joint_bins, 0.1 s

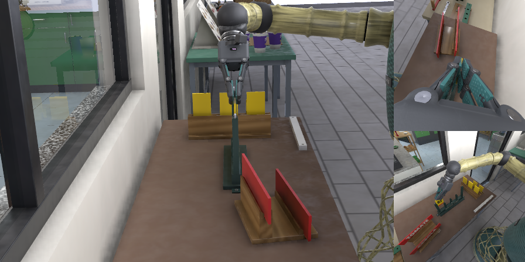R joints 95 15 96 97 101 56 -8, 678 298 240, 0 65 -76, 100 -2 -1, 5. Torso joints 578. Camera 708 1708 611, 5 -95 -31, -100 -4 -4

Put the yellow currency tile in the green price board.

126 128 126 129 126 126 128 0 128
